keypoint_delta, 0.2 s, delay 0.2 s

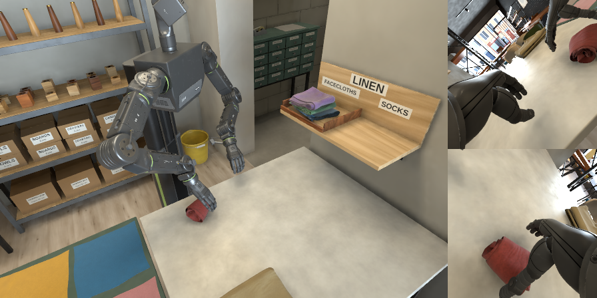R -158 842 799, -18 98 10, 87 20 -46, 81, tips 12 -23 96, 17 102 97, 3 102 97, -10 102 94, -23 97 78. L -14 816 961, 8 96 -26, -29 27 92, 29, tips 13 -18 105, 18 -60 106, 3 -60 105, -11 -62 102, -23 -62 92. Base. Camera 907, -4 58 81, 100 8 0

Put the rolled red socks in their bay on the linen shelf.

R496530500t500501501i501499500m500501500r500500501l500501499 L500500500501499496499501504t500500500m500500500l500500500 B500500500
